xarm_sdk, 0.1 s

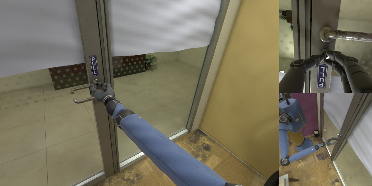R 886 -61 1071, 71 71 0, -71 71 -3, 4, tips 0 -16 177, 15 11 179, -15 10 178. Camera 214 -471 1465, 84 19 -51, 23 -97 3
arm.set_servo_cartesian([886.5, -60.7, 1071.4, -87.3, 88.6, -42.4])
arm.set_gripper_position(23)
arm.move_thumb(0.0, -15.7, 177.0)
arm.move_index(15.2, 11.4, 178.7)
arm.move_middle(-15.2, 10.3, 178.4)

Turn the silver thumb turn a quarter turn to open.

arm.set_servo_cartesian([886.0, -59.5, 1072.4, -85.0, 88.8, -40.1])
arm.set_gripper_position(51)
arm.move_thumb(0.0, -18.7, 176.0)
arm.move_index(15.2, 15.4, 178.2)
arm.move_middle(-15.2, 14.3, 177.8)
